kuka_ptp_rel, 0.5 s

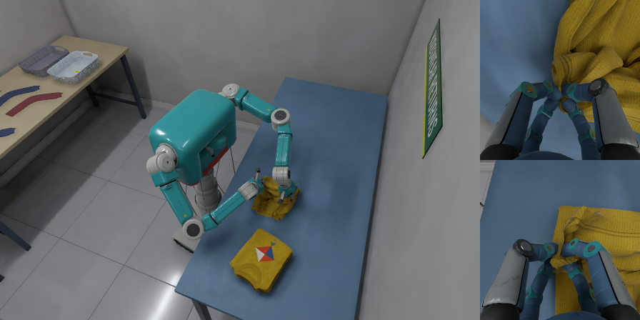R joints 43 26 -45 107 78 -71 100, 364 26 85, -14 72 -67, 79 -33 -52, 6, tips 0 -10 120, 8 0 119, 0 10 119, -9 0 120. L joints 92 16 -88 65 -98 88 -56, 527 51 86, 14 28 -95, -54 -78 -31, 5, tips 0 10 118, 6 0 117, 0 -8 118, -10 0 119. Torso joints 427. Base. Camera 855 -818 1383, -39 54 -75, 84 54 -4

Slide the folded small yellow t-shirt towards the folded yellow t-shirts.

R: PTP_REL {A1 -4.00, A2 3.52, A3 1.19, A4 -1.05, A5 2.68, A6 1.11, A7 -6.76}
R: GRIP(0.0)
L: PTP_REL {A1 -1.51, A2 -6.53, A3 -0.49, A4 -8.64, A5 -1.31, A6 -3.36, A7 -1.79}
L: GRIP(0.2)
